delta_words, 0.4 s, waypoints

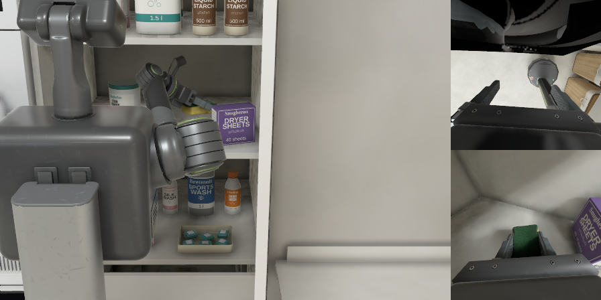R -65 473 1687, 74 52 43, 51 -1 -86, 47. L -607 480 1256, 0 100 0, 100 0 1, 110. Camera 1788, 0 35 94, 100 -1 0

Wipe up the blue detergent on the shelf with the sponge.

R left 16 down 3 near 37 tipaway 1 ccw 15 close 2 L right 1
